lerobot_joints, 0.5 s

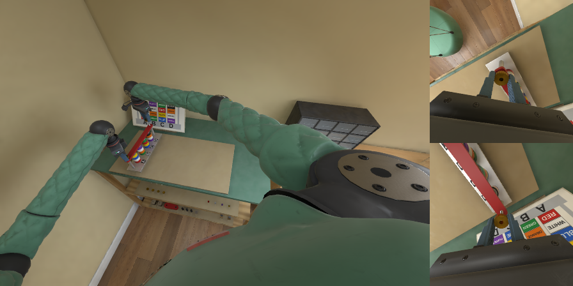R joints 69 12 -71 58 65 -90 -78, 981 -13 998, 0 0 -100, 86 50 0, 29. L joints 41 32 -47 100 51 -105 145, 766 166 962, 0 0 -100, 99 13 0, 28. Torso joints 863. Base. Camera 135 -37 1618, 56 -32 -77, -50 -87 1
{"right_j1.pos": 68.9, "right_j2.pos": 12.4, "right_j3.pos": -71.4, "right_j4.pos": 58.1, "right_j5.pos": 64.6, "right_j6.pos": -89.7, "right_j7.pos": -78.0, "right_grip.pos": 26, "left_j1.pos": 41.0, "left_j2.pos": 31.8, "left_j3.pos": -47.5, "left_j4.pos": 100.2, "left_j5.pos": 50.5, "left_j6.pos": -104.6, "left_j7.pos": 144.7, "left_grip.pos": 26, "t1.pos": 863.5, "forward.pos": 0.0, "left.pos": 0.0, "turn_left.pos": 0.0}

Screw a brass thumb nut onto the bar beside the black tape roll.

{"right_j1.pos": 68.1, "right_j2.pos": 11.9, "right_j3.pos": -72.6, "right_j4.pos": 56.2, "right_j5.pos": 64.7, "right_j6.pos": -87.5, "right_j7.pos": -78.8, "right_grip.pos": 15, "left_j1.pos": 40.9, "left_j2.pos": 31.8, "left_j3.pos": -47.5, "left_j4.pos": 100.1, "left_j5.pos": 50.5, "left_j6.pos": -104.6, "left_j7.pos": 144.7, "left_grip.pos": 16, "t1.pos": 864.2, "forward.pos": 0.0, "left.pos": 0.0, "turn_left.pos": 0.0}
